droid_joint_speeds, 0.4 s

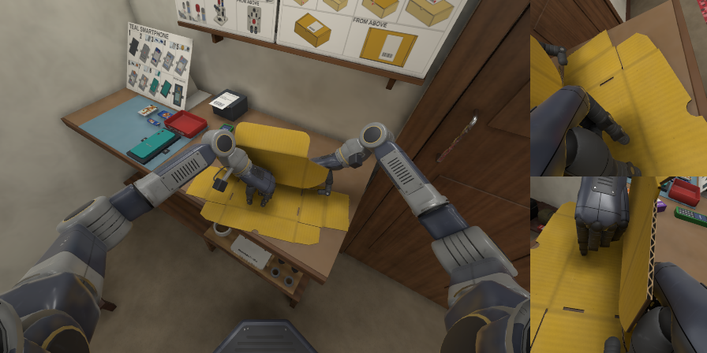R joints 41 57 -65 69 89 -83 -36, 508 -135 43, -34 18 -92, 48 88 -1, 29, tips 16 17 107, 16 78 108, 6 44 74, -10 40 66, -21 39 60. L joints 23 60 -74 72 87 -76 -57, 482 16 17, -4 3 -100, 14 99 3, 21, tips 14 -13 127, 18 -53 126, 6 -45 63, -10 -43 56, -22 -42 51. Torso joints 549. Base. Head 0 50. Camera 112 5 586, 64 0 -77, 0 -100 0

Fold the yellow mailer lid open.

[0.03, -0.03, 0.19, -0.25, 0.21, 0.20, 0.11, 0.71, 0.000, 0.000, 0.000, 0.000, 0.000, 0.000, 0.000, 0.000, 0.000, 0.000, 0.000, 0.000, 0.000, 0.000, 0.000, 0.00, 0.00, 0.00, -0.01, 0.00, 0.00, 0.00, 0.93, 0.000, 0.000, 0.000, 0.000, -0.004, 0.002, 0.000, 0.000, 0.000, 0.000, 0.000, 0.000, 0.000, 0.000, 0.000, 0.001, 0.000, 0.000, 0.000, 0.00, 0.00]
